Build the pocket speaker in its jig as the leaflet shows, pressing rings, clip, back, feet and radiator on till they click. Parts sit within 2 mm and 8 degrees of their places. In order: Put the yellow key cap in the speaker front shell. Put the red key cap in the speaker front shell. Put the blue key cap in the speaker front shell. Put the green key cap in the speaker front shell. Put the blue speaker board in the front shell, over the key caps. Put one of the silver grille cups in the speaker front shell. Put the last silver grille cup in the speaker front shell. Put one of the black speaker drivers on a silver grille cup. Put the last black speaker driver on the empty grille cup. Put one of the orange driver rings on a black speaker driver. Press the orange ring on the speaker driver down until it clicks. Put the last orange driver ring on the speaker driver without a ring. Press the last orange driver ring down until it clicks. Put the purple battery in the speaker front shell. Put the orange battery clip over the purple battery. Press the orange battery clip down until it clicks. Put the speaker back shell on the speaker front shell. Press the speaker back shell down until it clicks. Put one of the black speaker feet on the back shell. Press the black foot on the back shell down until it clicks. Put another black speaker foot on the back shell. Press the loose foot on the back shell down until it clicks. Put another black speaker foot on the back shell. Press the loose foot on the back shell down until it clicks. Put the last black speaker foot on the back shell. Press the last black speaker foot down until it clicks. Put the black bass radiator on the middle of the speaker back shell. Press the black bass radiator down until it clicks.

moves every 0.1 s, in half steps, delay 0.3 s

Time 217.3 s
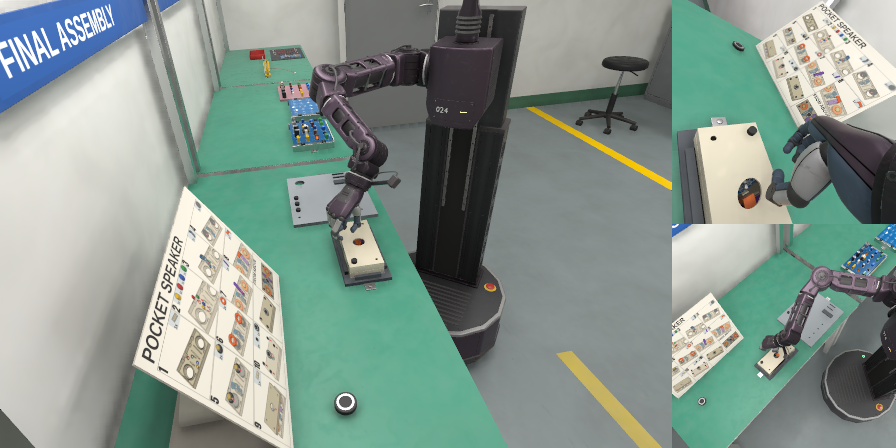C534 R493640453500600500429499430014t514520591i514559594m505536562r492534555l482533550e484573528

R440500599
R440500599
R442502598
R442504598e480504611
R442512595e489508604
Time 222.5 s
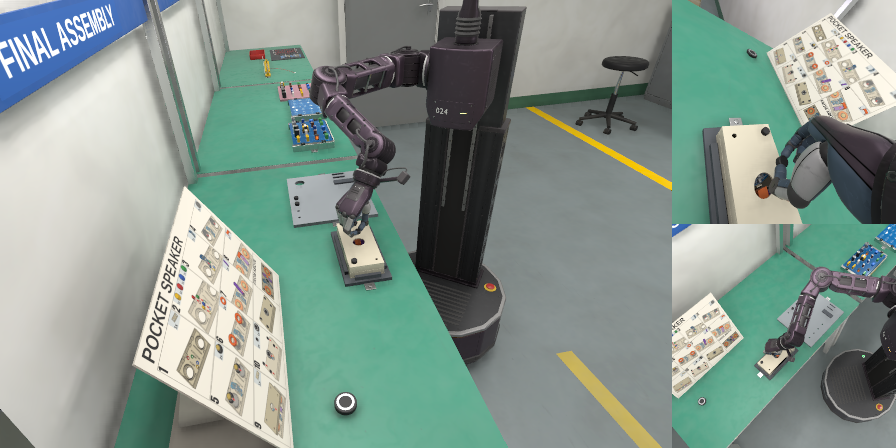C534 R505641443500600501434501425004t514526590i515549591m505536558r492535551l482534546e494577518

R505518494
hold
hold
hold
R501502502
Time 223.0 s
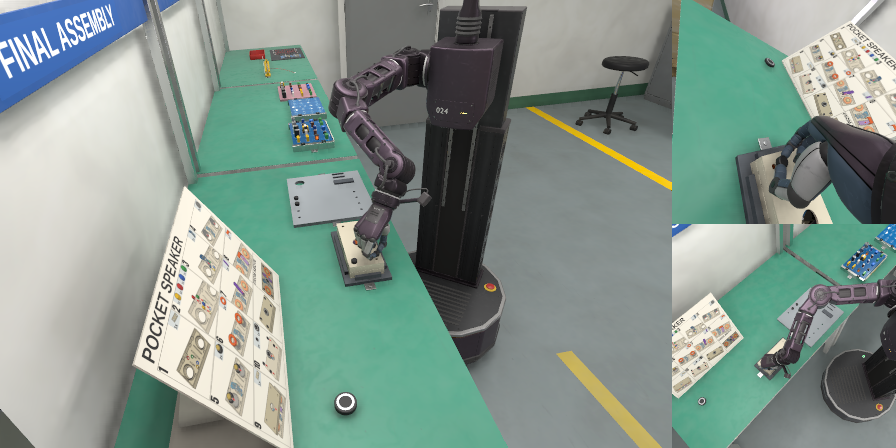C534 R512647435500600500435500424004t514526590i515549591m505536558r492535551l482534546e501581512

R502508503499500498500
R502510503
R503508500
R503506500
hold
hold
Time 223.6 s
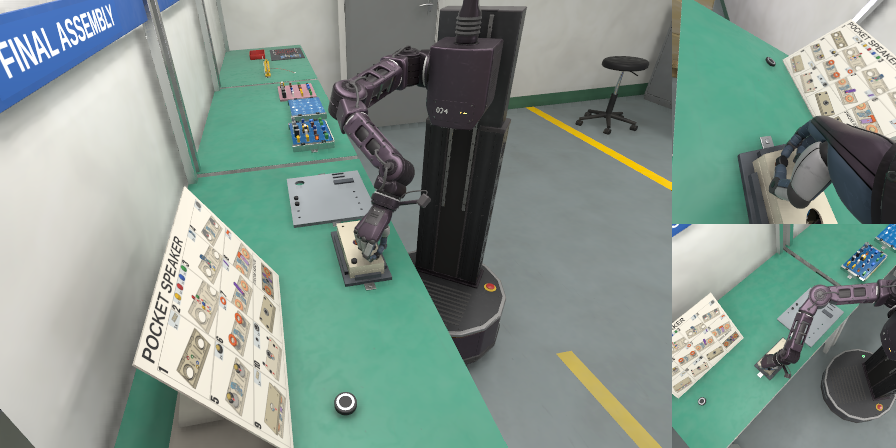C534 R512649435501600500435500424004t514526590i515549591m505536558r492535551l482534546e500582512

hold
Rt500501500i500499500
Rt499500500i500499500
Rt500498500i500502500
Rt500495501i500504500
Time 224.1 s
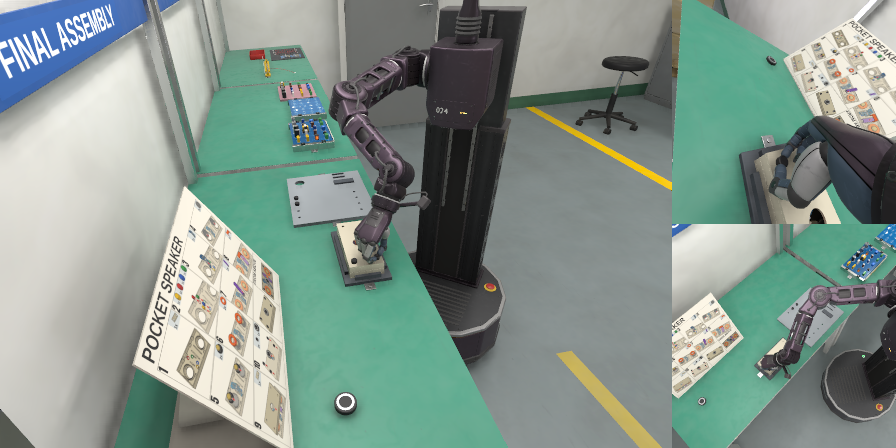C534 R512649435500600500435500424004t514526590i515549591m505536558r492535551l482534546e500583512

Rt500493501i499509499m500500501r500500501l500500501
Rt500496500i499507500m500500503r500499502l500499502
Rt500499499m500500504r500499503
Rl501499502
R501496502t500501500l500500501
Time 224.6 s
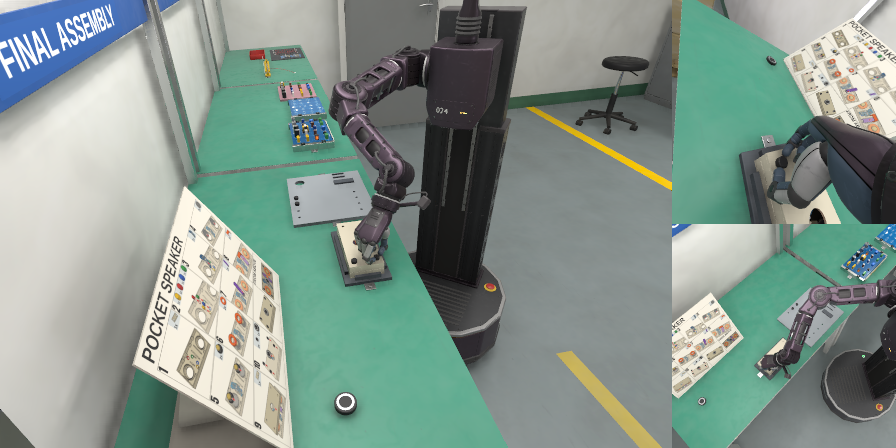C534 R512649435500600500435500424013t514520591i515556591m505536558r492535552l482534547e500583512

R501492502m500500501r500500502l500500502
R503488500
R504486502
R509488508
R515492519
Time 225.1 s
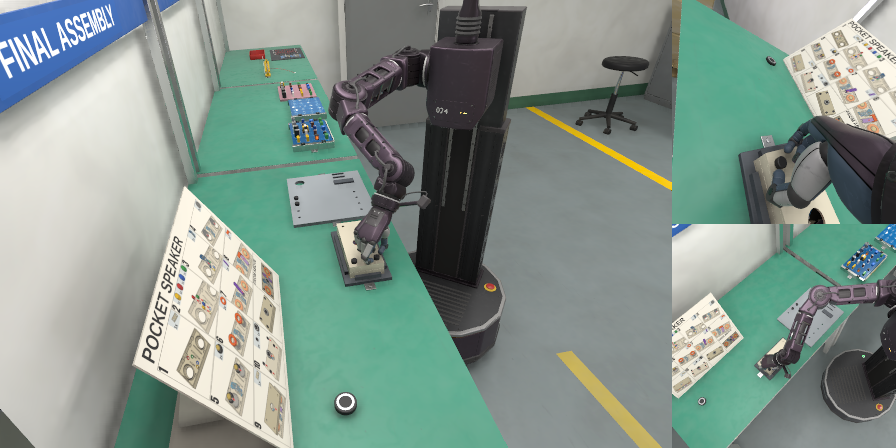C534 R512648435501600500435500424014t514520590i514558592m505536562r492534555l482533550e500582512

R517496522
R516498518
R510500510
R506504505
R504508502
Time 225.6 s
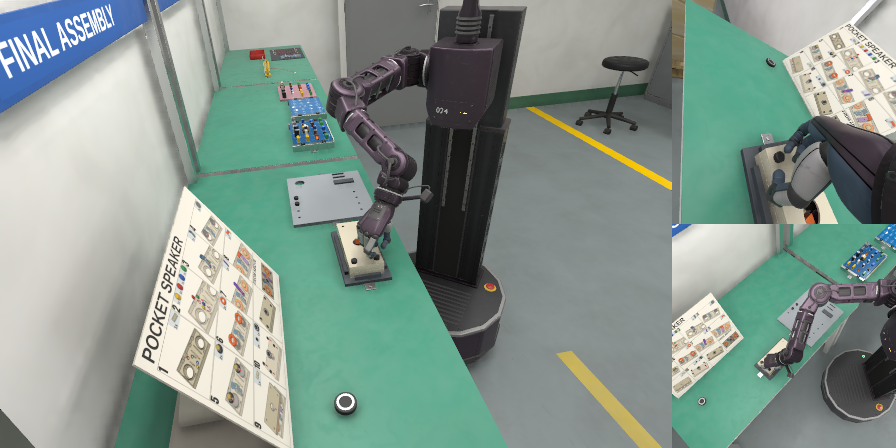C534 R514647438500600500435500424014t514520591i514558592m505536562r492534556l482533550e498581514

R503510500
R503510500
R504514502
R504516502
R504520502i499502502
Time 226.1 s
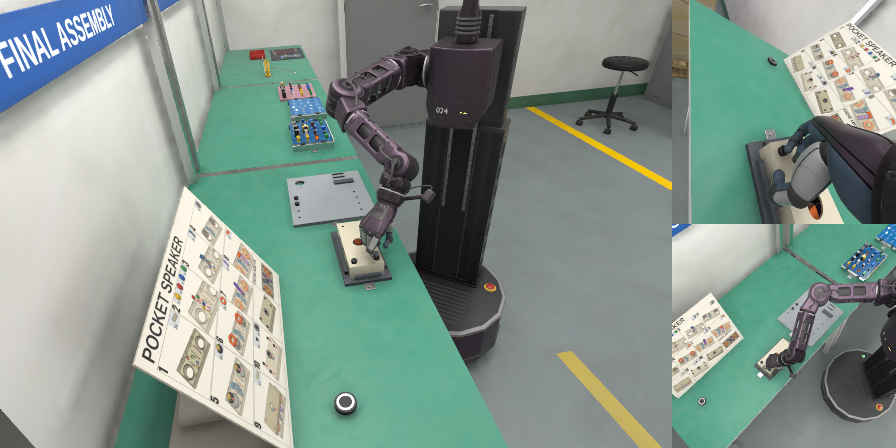C534 R515648439500600499435500424014t514520591i514557591m505536562r492534556l482533550e498582513

R505524504i499502503
R505528504
R505530504i499503505
R505534504
R506536505i499503506e508508494
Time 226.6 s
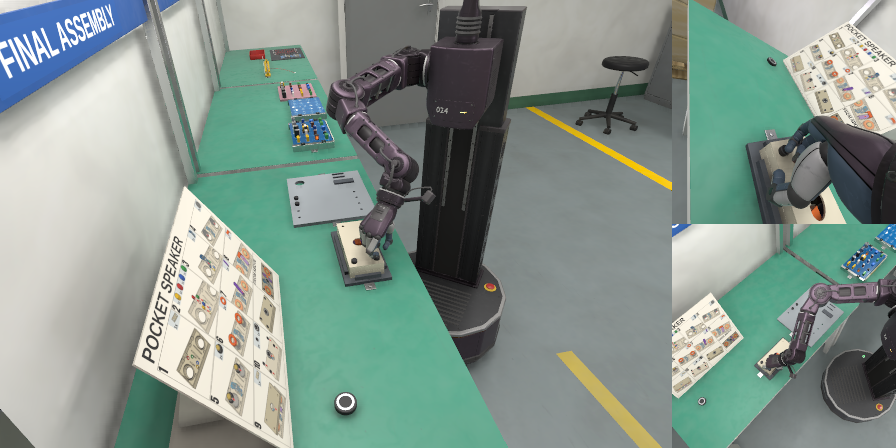C534 R515649439500600498435498424014t514520591i515557589m505536562r492534556l482533550e499583513

Ri499503507e508508494
Ri498504508
hold
Ri498504509
R505532504i498505509
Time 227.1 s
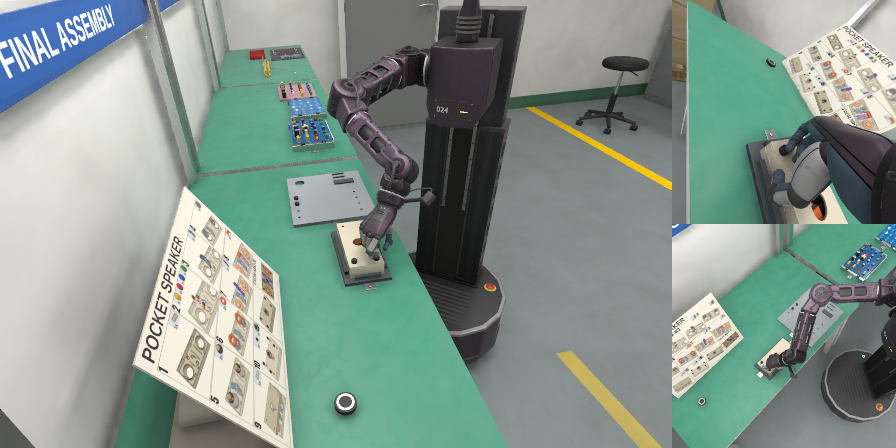C534 R515649439499600496435497424014t514520591i515557588m505536562r492534556l482533550e499582513

R505516504
R503496508i498505508
R487474525
R468458547
R448458570i500500499
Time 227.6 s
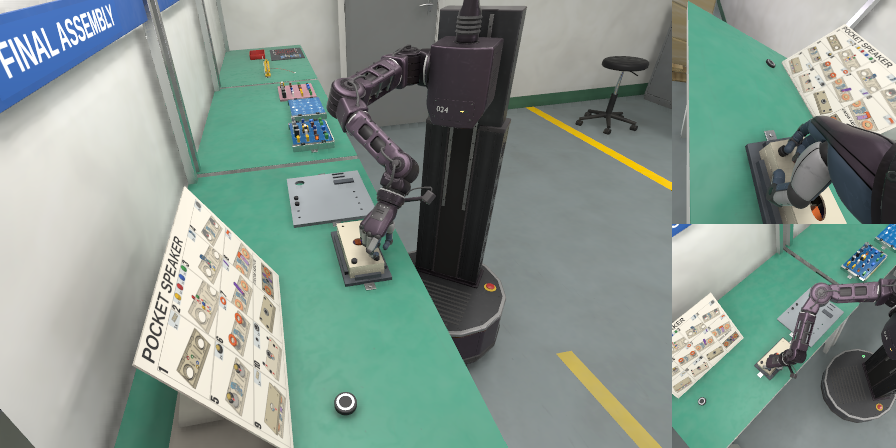C534 R515648439500600497435498424014t514520591i514557592m505536562r492534556l482533550e498581514

R437472586i501497495e430468579
R431490594i501497495
R431496594
R431498594
R434500594i500500499e454492598
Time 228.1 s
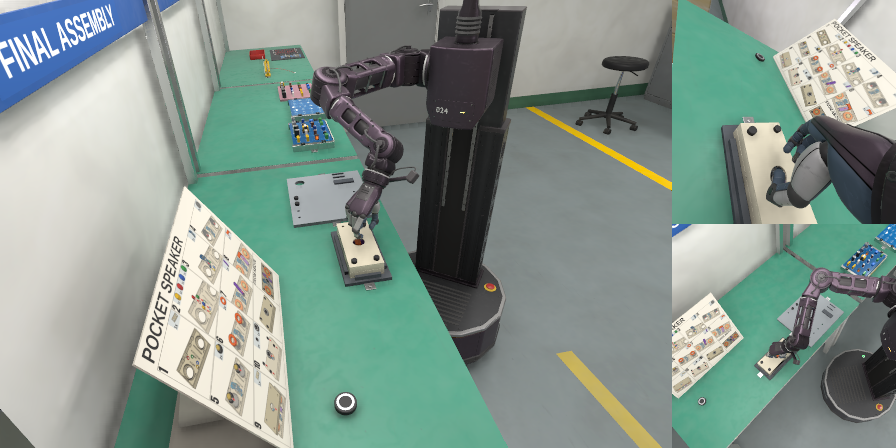C534 R504640454500600499435499424015t514520590i514559594m505536562r492534556l482533550e483574530

R432500592
R432498592
R432498592
R431500594
R431502594501500502500e494508613
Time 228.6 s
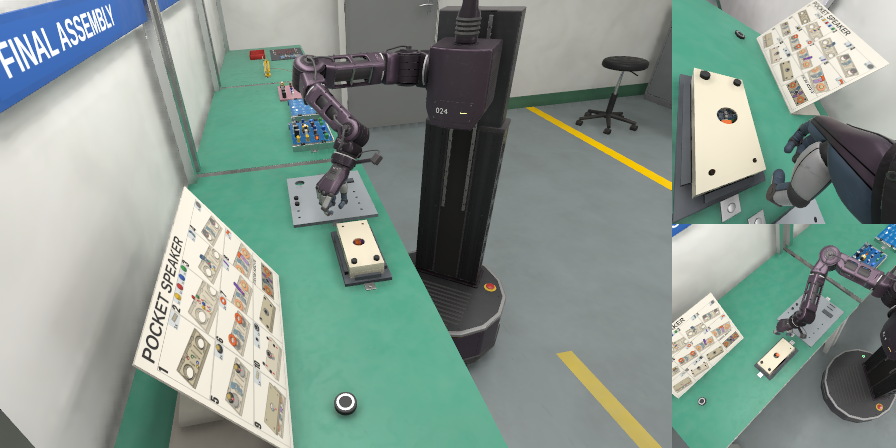C534 R486640478500600499435500424014t514521591i514558591m505536562r492534556l482533550e472573556

R431506591e501506610
R436520587
R441534581
R457546559
R476548531
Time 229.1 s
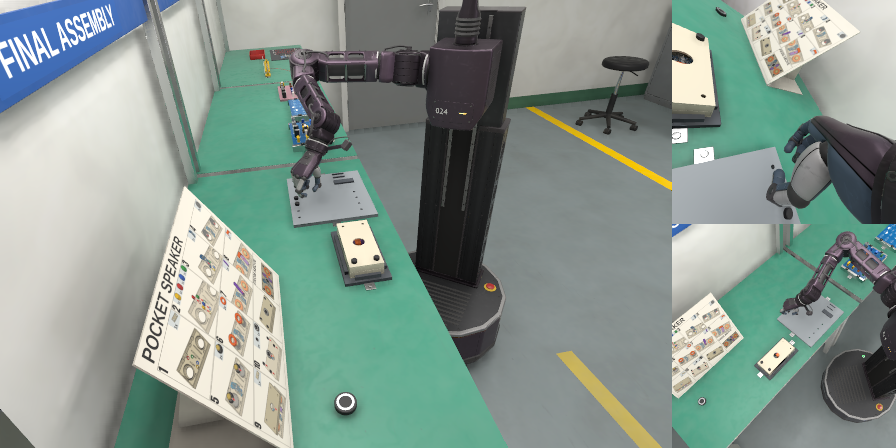C534 R468641501500600499435499424014t514521590i514558591m505536562r492534556l482533550e470576585

R493534510
hold
hold
hold
hold
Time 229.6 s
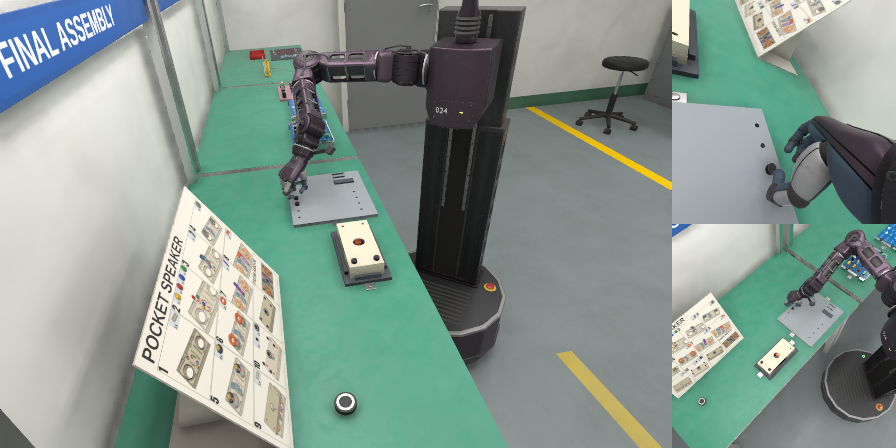C534 R460651512500600500435500424014t514521590i514558591m505536562r492534556l482533550e471579592

hold
hold
R502500496
hold
R502500499
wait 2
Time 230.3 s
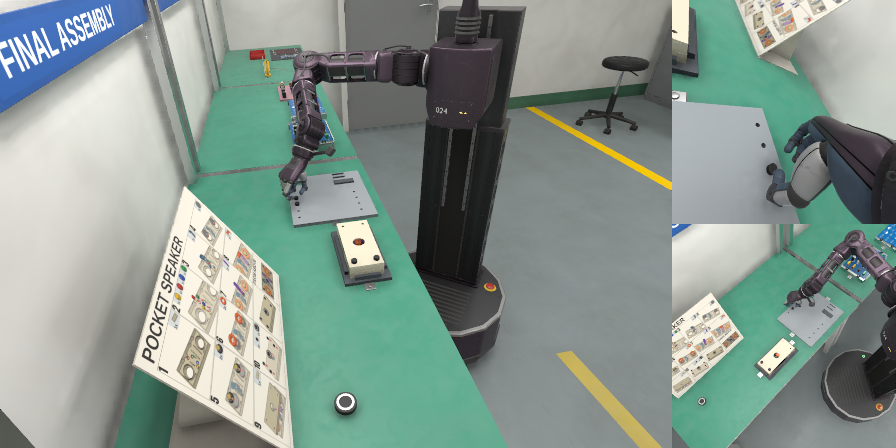C534 R460651511500600500435500424014t514521590i514558591m505536562r492534556l482533550e471579591

R500510503
R497522502498500501500
R497528502
R498524501
R500518500
R503514500
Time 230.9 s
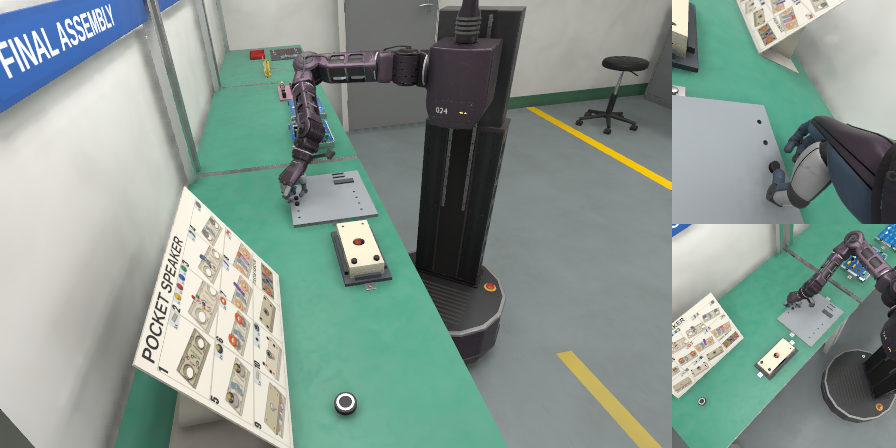C534 R459654512499600499435499424014t514521590i514558591m505536562r492534556l482533550e471580590

R502508499
R502504499
hold
hold
hold
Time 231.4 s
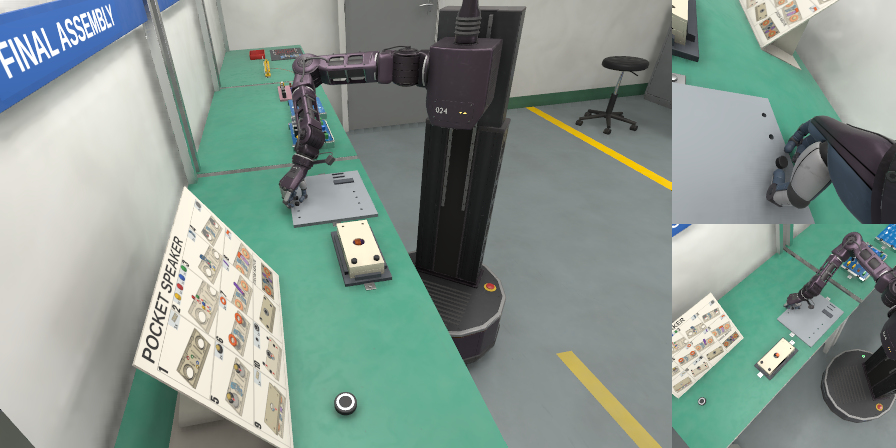C534 R459658512499600499435499424014t514521590i514558591m505536562r492534556l482533550e471581589

R503500500
hold
hold
R500502500
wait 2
Ri500500501
Rt501505500i501496500
hold
Ri500496500
R503500500i500496500
Ri500496501
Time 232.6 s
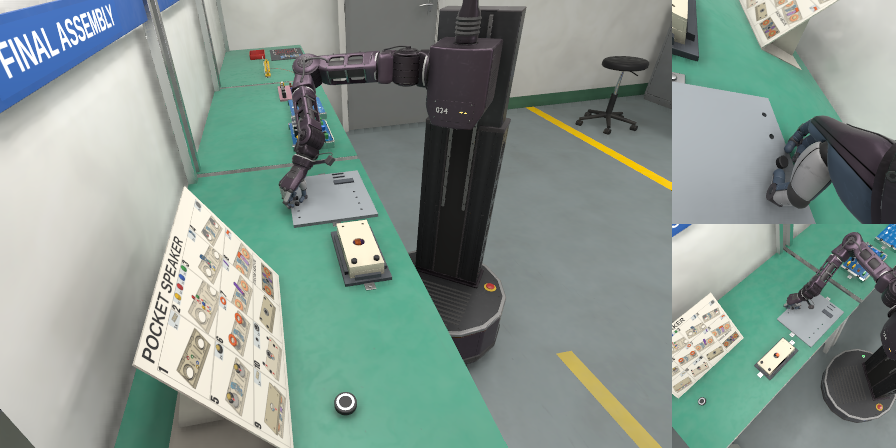C534 R459658512499600499435499424010t514523590i515556591m505536562r492534556l482533550e471581589

Rt500497501i501496501
Rt500496500i501496500
Ri500495500
Rt500502499i500499499
Rt500504499i500498499m500500498r500500498l500500498
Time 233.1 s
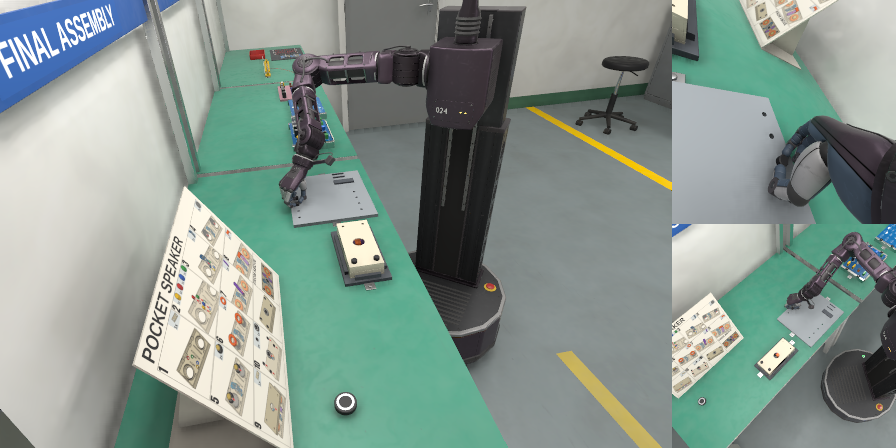C534 R459658512499600499435499424006t515524590i515550592m505536562r492534556l482533550e471581589

hold
Rt500502500m500500497r500500497l501500498
R503490500l501500498
R503472500m500500498r499500498
R509448488t500502499i500497499r499501498l500501499
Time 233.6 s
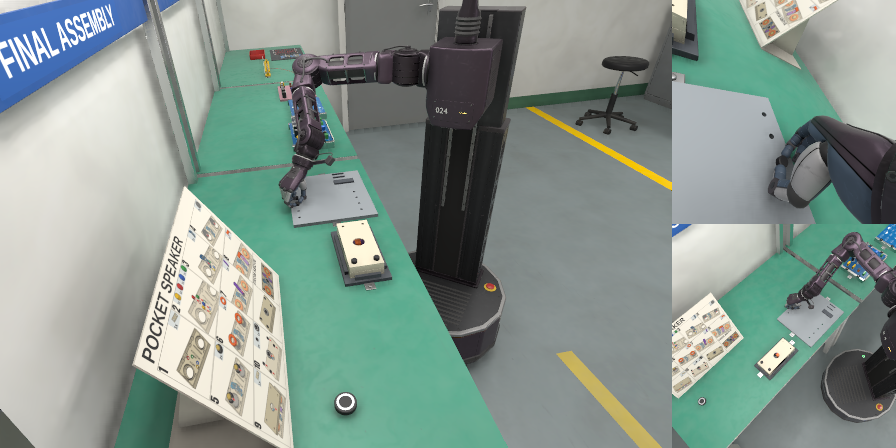C534 R459658512499600499435499424005t515525590i515549591m505536560r492534554l482533549e471581589

R522428473500496503500l500501499
R539430452501492502500
R556448432502490499500m500501499
R567472416502490499500
R570488411500490500500
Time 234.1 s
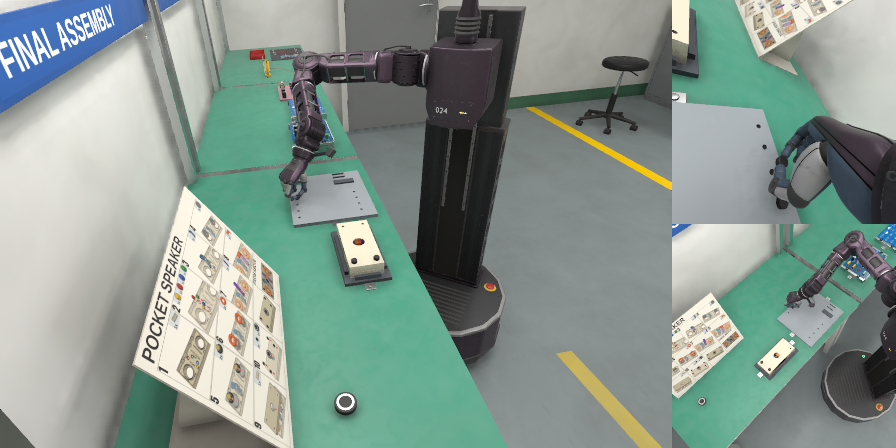C534 R462647509499600499436498423004t515526590i515549591m505536558r491535551l482534546e471578589

R570496411500492500500
R573498411499492498500
R571504412500490500500e513496399
R571510415500490500500e520496399
R561516425500492500500
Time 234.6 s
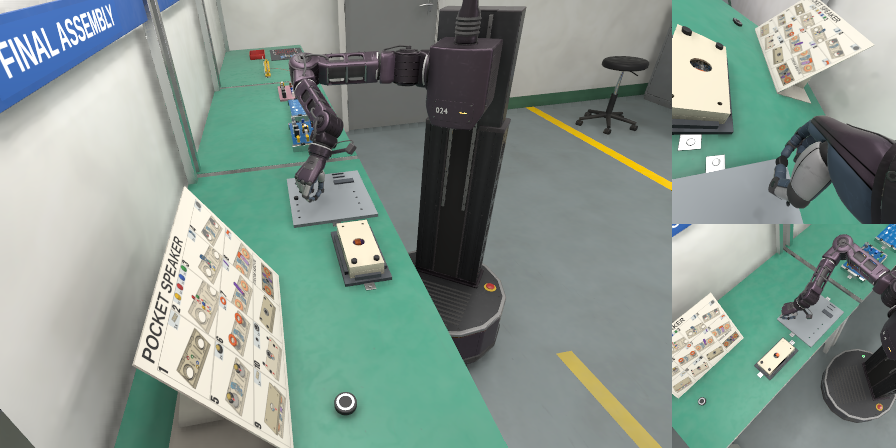C534 R478642487499600500443499418004t515526590i515549591m505537557r491535551l482534546e470576565

R544524446500494500500
R527524469500496500500
R511514489
hold
hold
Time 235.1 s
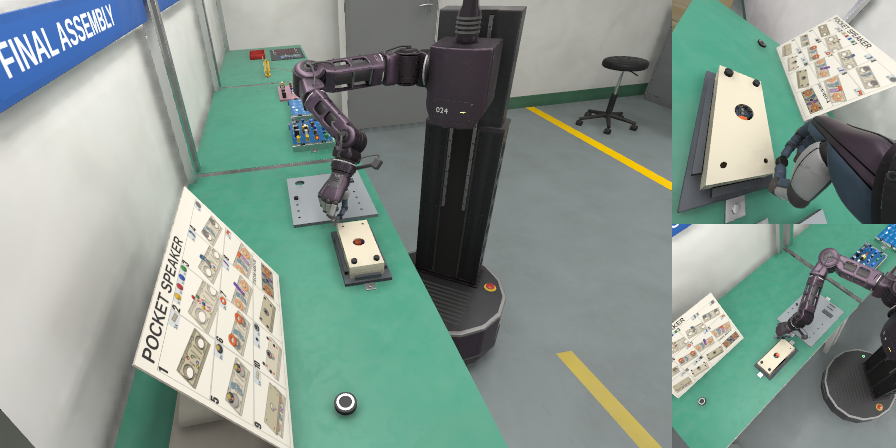C534 R492646469500600500449500414004t515526590i515549591m505537557r491535551l482534546e475578545

hold
hold
hold
R502498503
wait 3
R501502502
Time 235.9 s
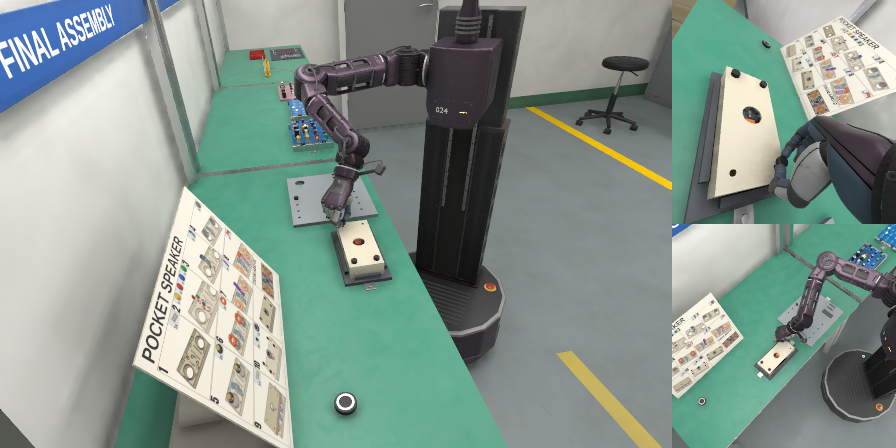C534 R493647469500600500449500414004t515526590i515549591m505537557r491535551l482534546e475579545

R500508503
R500510503
R501508502
hold
R503502500
hold
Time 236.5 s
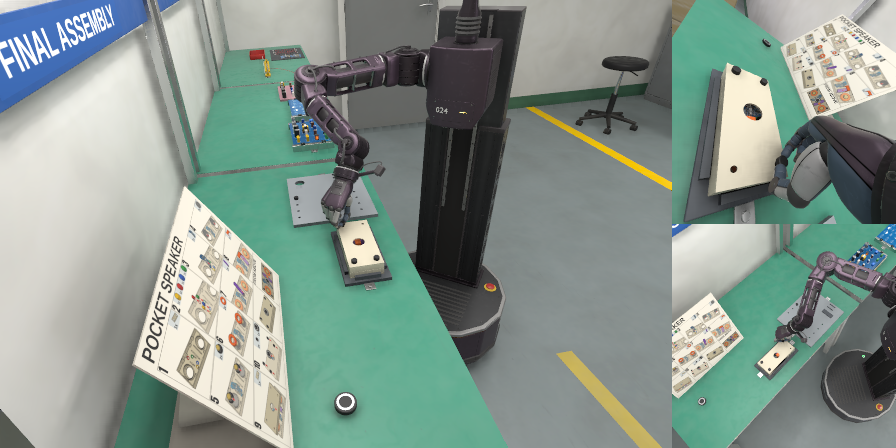C534 R493649469500600500449500414004t515526590i515549591m505537557r491535551l482534546e475580545

hold
hold
Rt500501500i500498499
Rt500499500i500499500
Rt500498500i500502500
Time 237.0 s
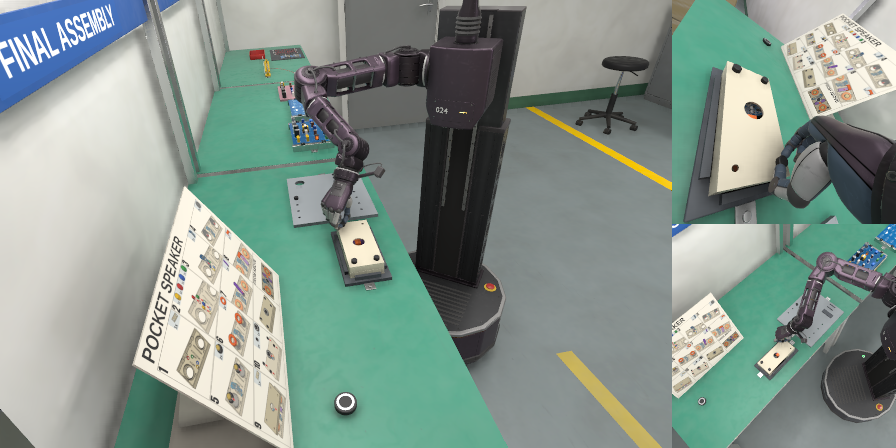C534 R493649469500600500449500414004t515526590i515549591m505537557r491535551l482534546e475580545

Rt500496501i500505500
Rt499493501i499509500m500500501r500500501l500500501
Rt500496500m500499503r500499502
Rt500499500m500499504r500499503l500500501
Rl500500501
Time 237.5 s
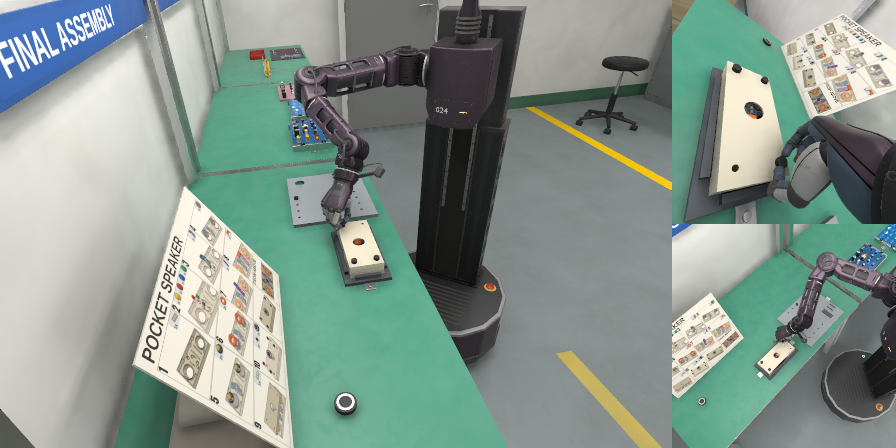C534 R493649469500600500449500414012t514521591i515554592m505537557r491535551l482534546e475580545

R503496500t500501500m500500502r500500502l500500501
R503492500l500500501
R501488502r500500501l500500501
R502486503
R507486510
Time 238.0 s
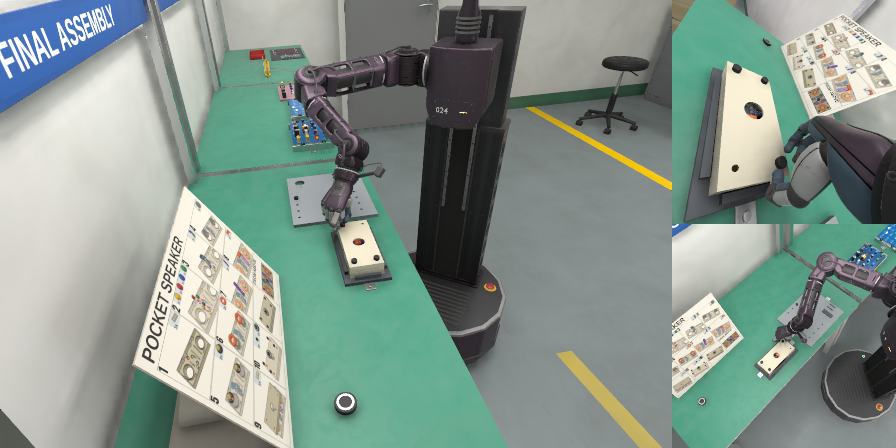C534 R493649469500600500449500414014t514520591i514558592m505536562r491534555l482534548e475580545

R515490519
R515496523
R512498519
R507502512
R505504504
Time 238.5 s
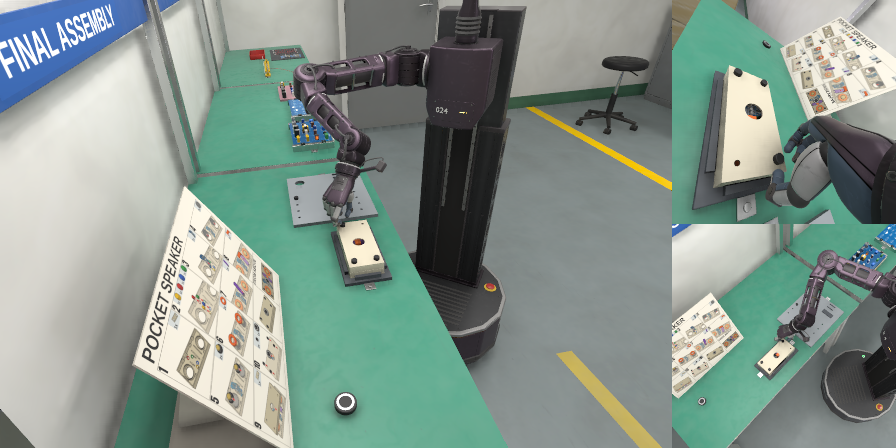C534 R495646472500600500449500414014t514520591i514558592m505536562r491534555l481534549e474579548

R503508500
R503510500
R503512500
R504514502
R504516502
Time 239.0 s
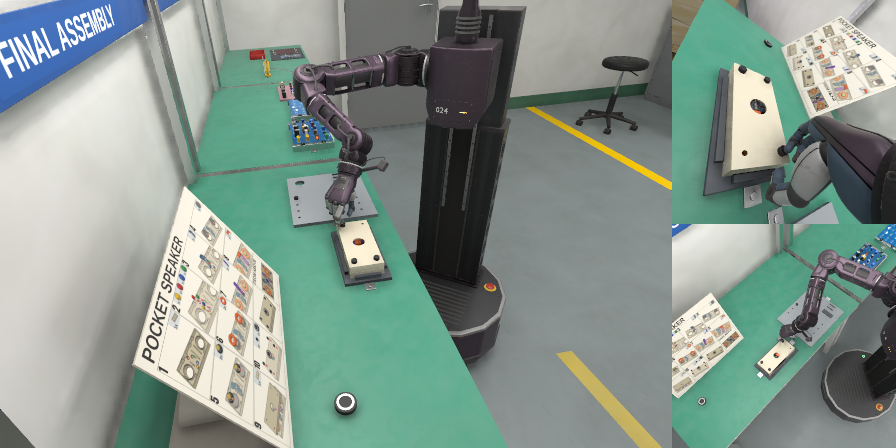C534 R495648474500600500449500414014t514520591i514558591m505536562r491534555l481534549e474580548

R502520503
R504524505e502508496
R504528505i499501504e500504497
R504530505i499502505
R505534506i499502506
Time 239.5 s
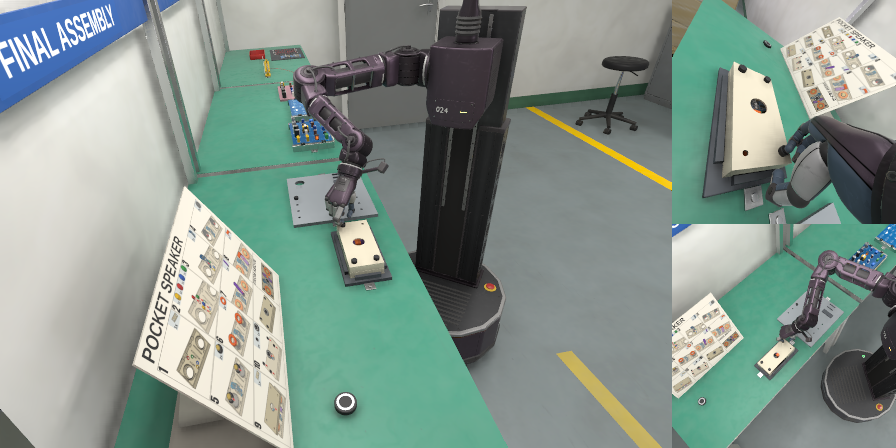C534 R495649473499600498449498414014t514520591i515557588m505536562r491534555l481534549e474580548

R505534506i499502507
R505534506
Ri499503508
Ri498503509
Ri498504509
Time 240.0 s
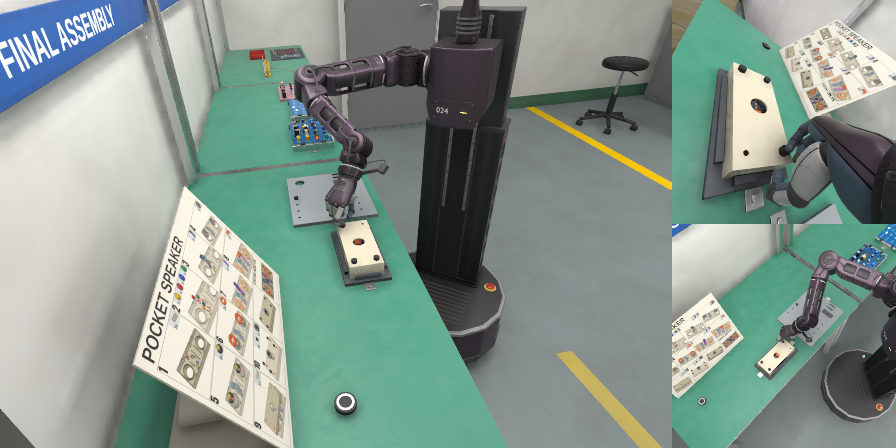C534 R495649473499600497449496414013t514521591i515557588m505536562r491534555l481534549e474580548

hold
hold
R505520506
R503500510
R493478520
R477460535
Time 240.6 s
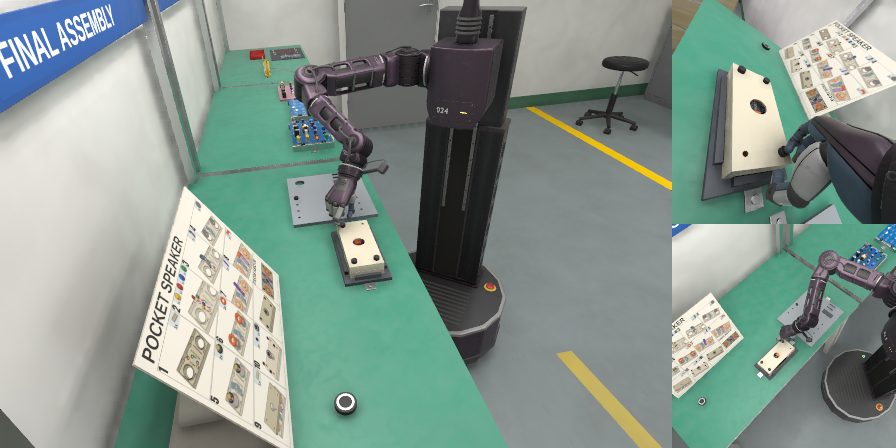C534 R495648473499600497449497414013t514521591i514557590m505536562r491534555l481534549e474580548

R455458557i500501500
R443470574i501498496e480482599
R438486583i501497495e486490607
R436494584e493498612
R435500583e502506607
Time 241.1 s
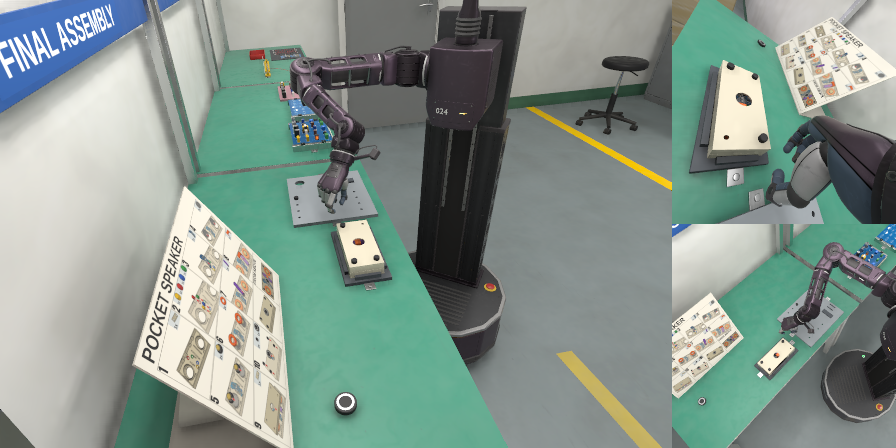C534 R487641484500600500449500414015t514520591i513560595m505536562r491534555l481534549e470576563

R435500583e507510608
R435504583e516514606
R437508582e522514597
R440524576
R447536569
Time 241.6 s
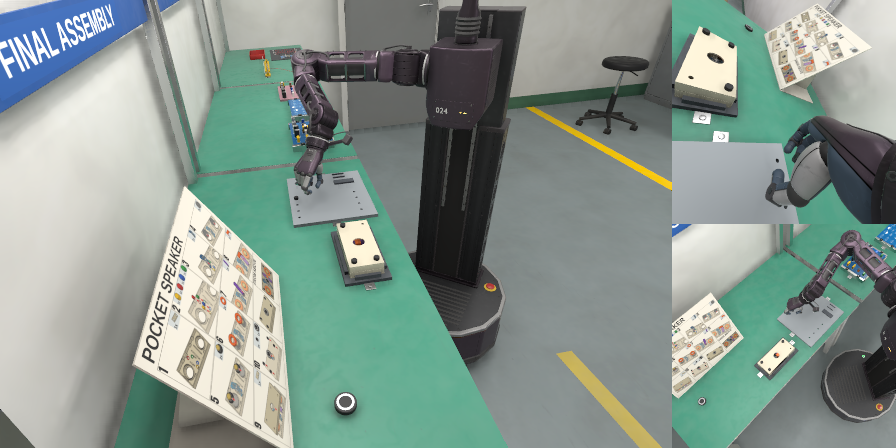C534 R471640505500600500449500414014t514520591i514558592m505536562r491534555l481534549e471577590

R464546548
R482546526
R493528508
R498510501
hold
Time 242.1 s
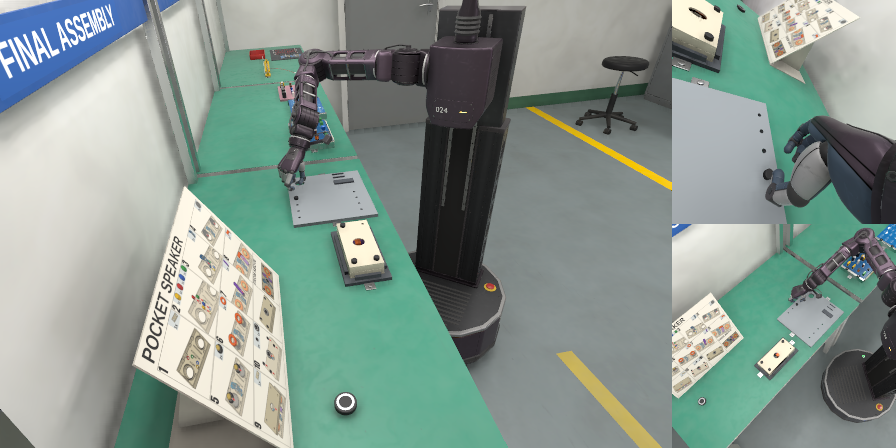C534 R459649520500600500449500414014t514520591i514558592m505536562r491534555l481534549e475580603

hold
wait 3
R502500496
hold
hold
hold
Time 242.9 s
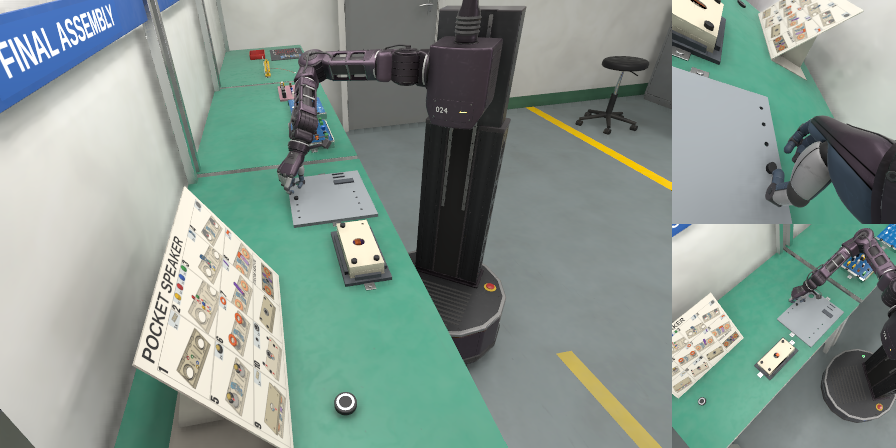C534 R459651520500600500449500414014t514520591i514558592m505536562r491534555l481534549e475580602

R498512501498500501500
R496524501
R497528500498500501500
R500524500498500501500
R502518499
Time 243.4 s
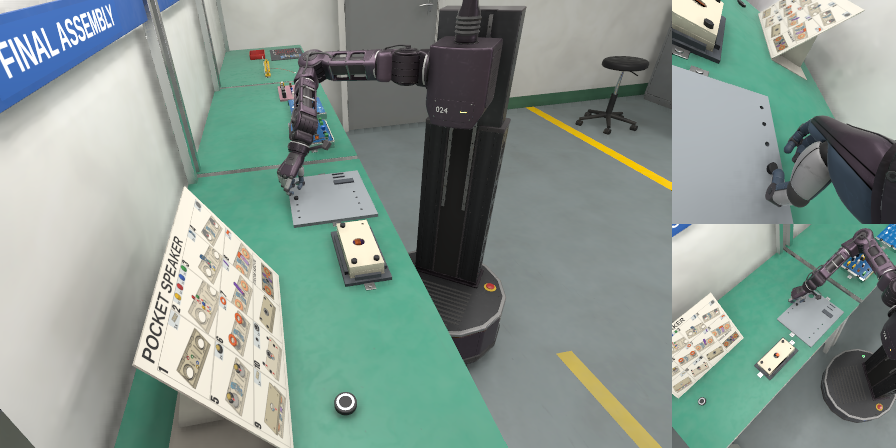C534 R458653520499600499449499414014t514520591i514558592m505536562r491534555l481534549e475580601

R502514499
R502508499
R502504499
R502502499
hold
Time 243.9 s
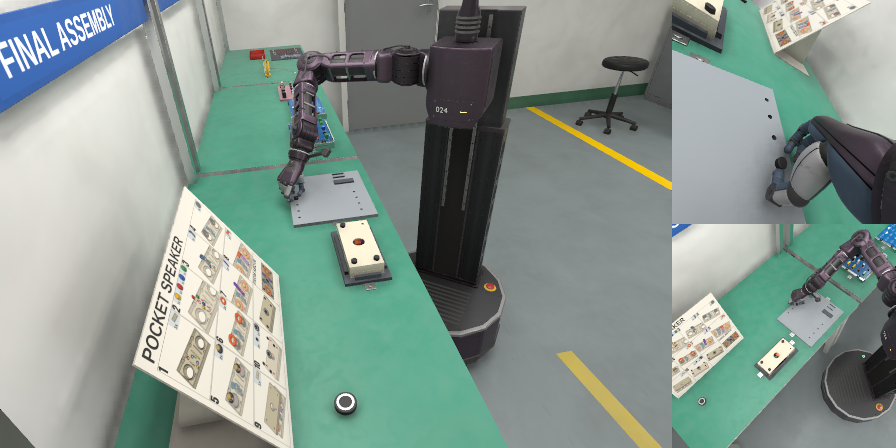C534 R458658520499600499449498414014t514520591i514558592m505536562r491534555l481534549e474581600

hold
Rt500504500i500495500l501499501
hold
Ri500495500
Rt500503500i500495500
Ri500495500
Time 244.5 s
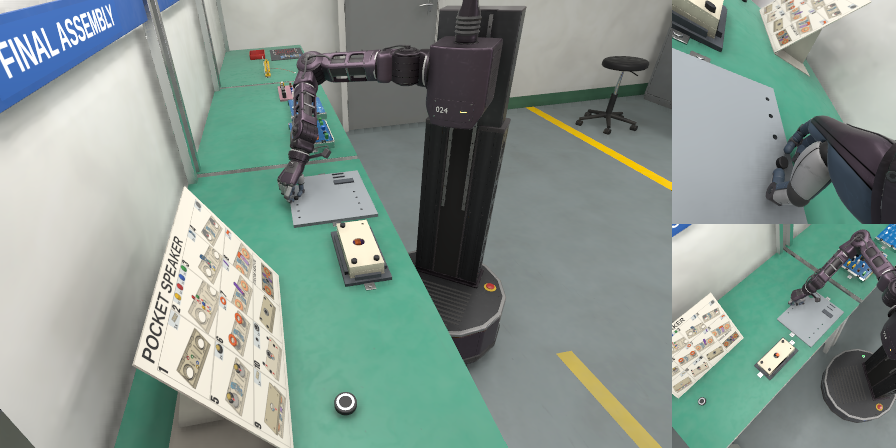C534 R458658520499600499449498414009t514523591i515554591m505536562r491534555l482533550e474581599

Rt500498500i501495500
Rt500499499i500498499
Rt500500499m500500498r500500498l500500498
R503492500t500503499i500498499
R503474500m500500497r500500497l500500498
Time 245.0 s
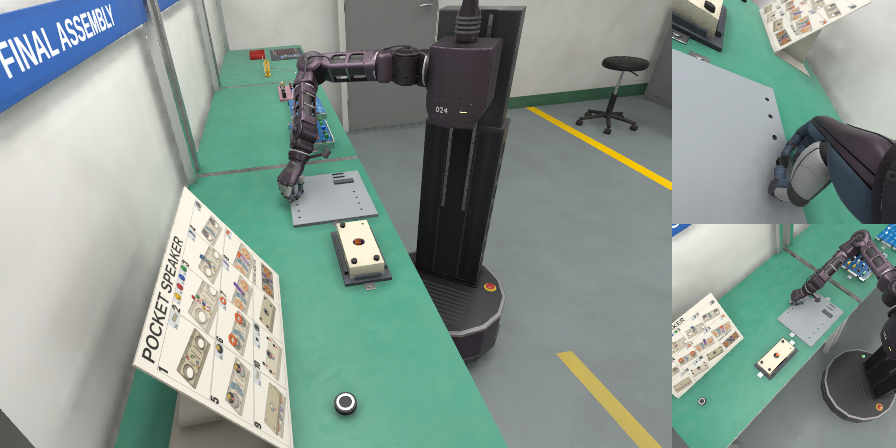C534 R458658520499600499449498414006t514524590i515549591m505536562r491534555l482533550e474581599

R508450494500498500500l500501498
R518430481500496500500m500500498r500501498
R536426465500494500500i500497499
R553438447500492500500t500502500
R566458432500492500500
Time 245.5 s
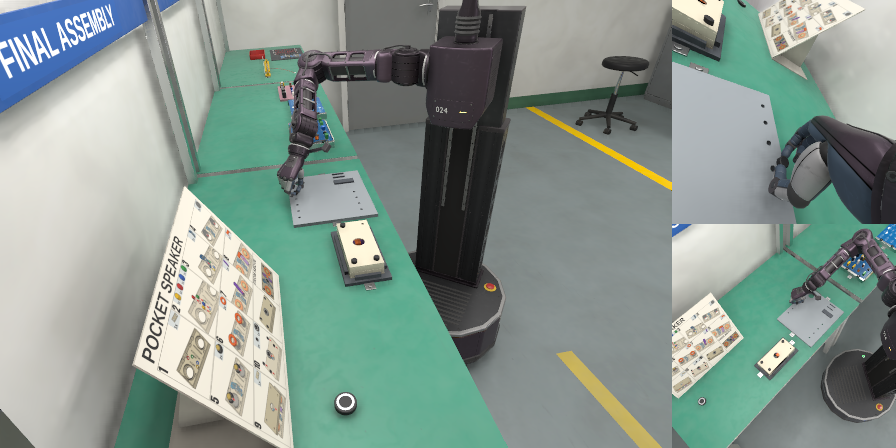C534 R459649519499600499450498413004t514526590i515549591m505536558r492534552l482534547e475580602

R573478424502494499500
R575492424502494499500e479490413
R575498424500492500500e486490407
R577498423500492500500e492488400
R577498423500494500500
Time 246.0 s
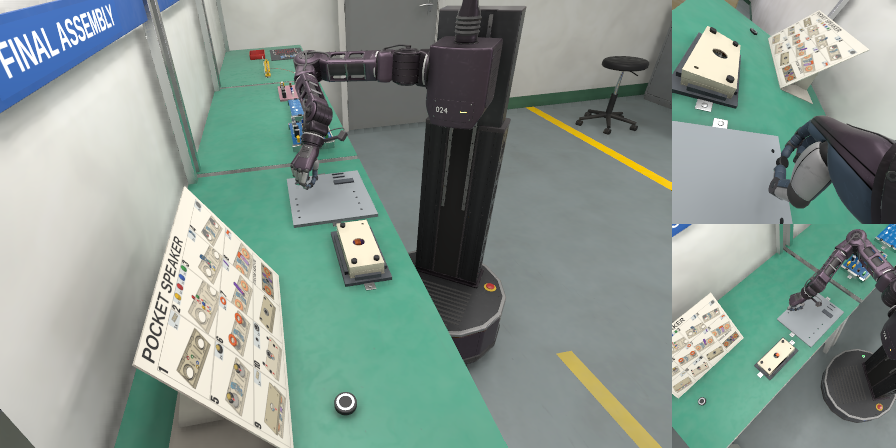C534 R475640503500600499455499411004t514525591i515549591m505536558r492534551l482534546e471578587

R577500423500494500500
R575502424500494500500
R574508426500494500500
R572514427500492500500
R560524441e525512420
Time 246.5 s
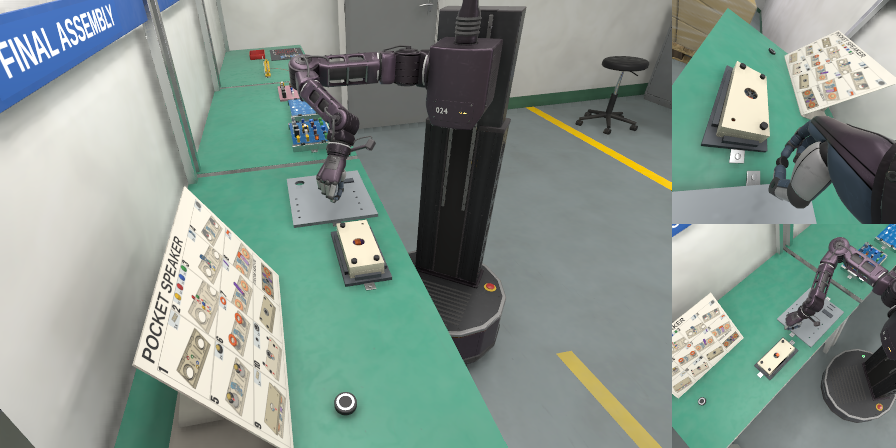C534 R494640483500600500461500408004t514525591i515549591m505536558r492534551l482534546e470577561

R538534464500496500500
R519532483
hold
hold
hold
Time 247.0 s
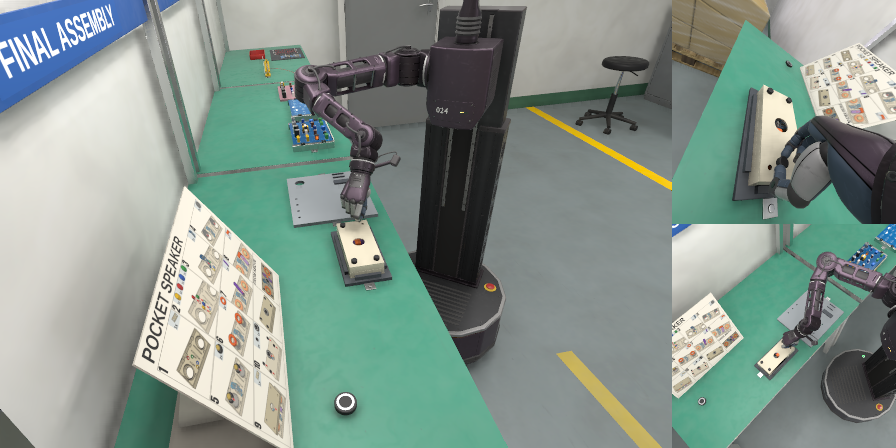C534 R506646470500600500464500407004t514525591i515549591m505536558r492534551l482534546e475580544

hold
hold
hold
R502498503
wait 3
R501504502
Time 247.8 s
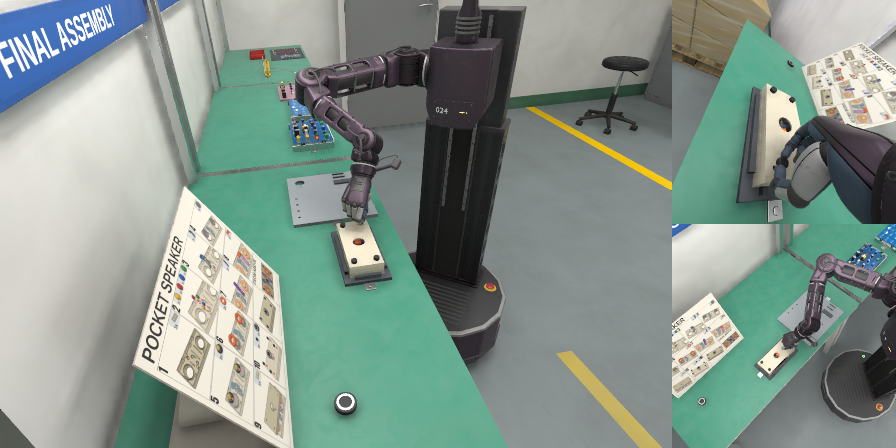C534 R506647471500600500465500406004t514525591i515549591m505536558r492534551l482534546e475581544

R502510503
R502512503
R501508502
R501504502
R503502500
R503502500
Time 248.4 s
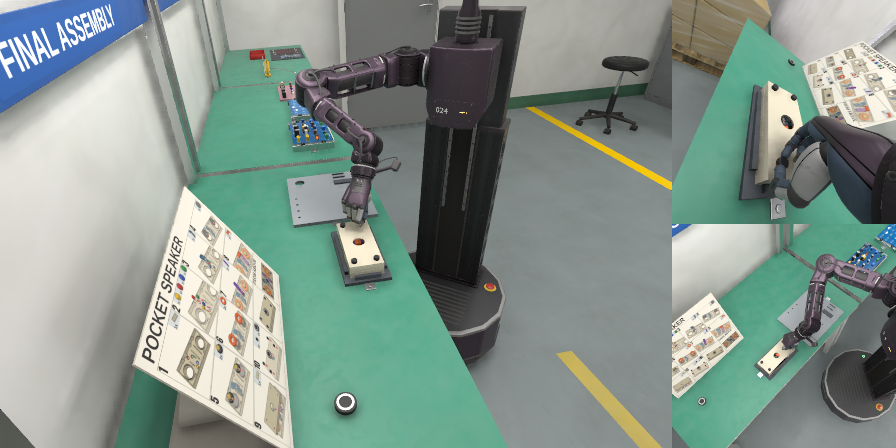C534 R506649471500600500465500406004t514525591i515549591m505536558r492534551l482534546e475582544

hold
hold
hold
Rt500501500i500499500
Rt500501500i500499500
Rt500498500i500502500
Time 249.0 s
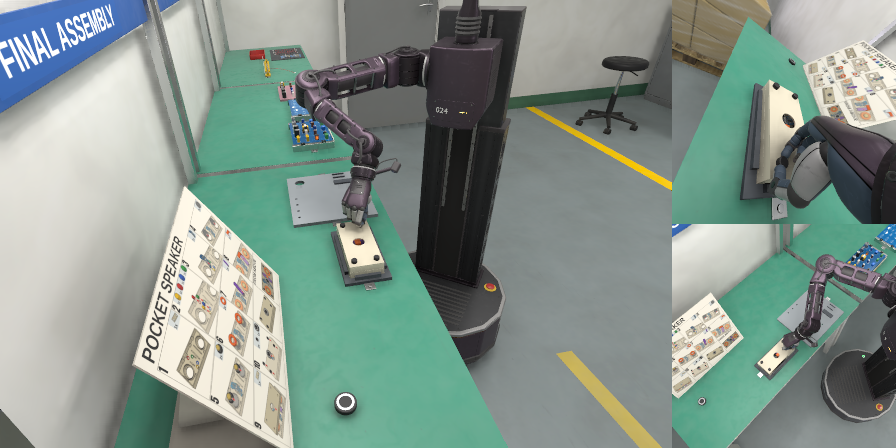C534 R506649471500600500465500406004t514525591i515548591m505536558r492534551l482534546e475582544

Rt500495501i500504500
Rt500492501i499509500m500500501r500500501l500500501
Rt500497500m500500503r500500502l500499502
Rt500500499m500500504r500499502
Rr500500502l501499502
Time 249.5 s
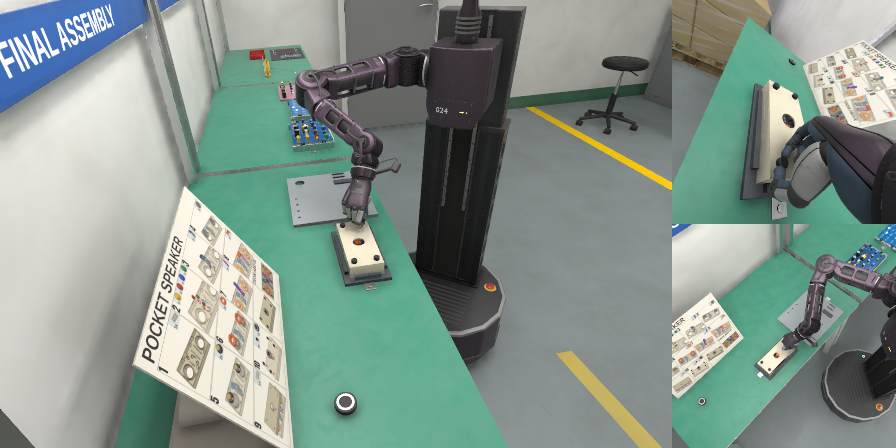C534 R506649471500600500465500406010t514522591i515552592m505536558r492534551l482534546e475582544

R503496500r500500502l500500501
R503492500l500500501
R501486502r500500501l500500501
R502486503m500500501
R506488511
